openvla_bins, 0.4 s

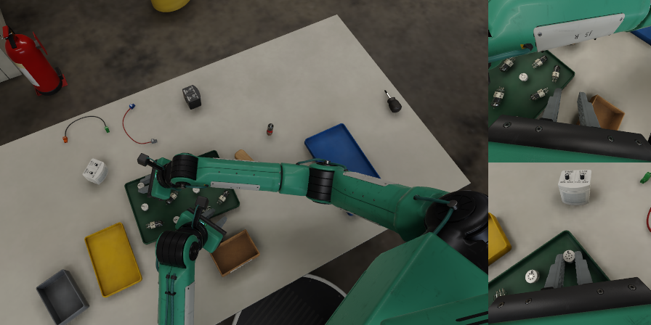R -301 71 1097, -70 24 67, 7 -91 40, 18. L -73 145 970, 33 -18 92, 83 53 -20, 28. Camera 1067, 3 -39 -92

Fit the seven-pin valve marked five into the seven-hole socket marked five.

129 119 106 128 128 128 0 128 128 128 128 128 128 65
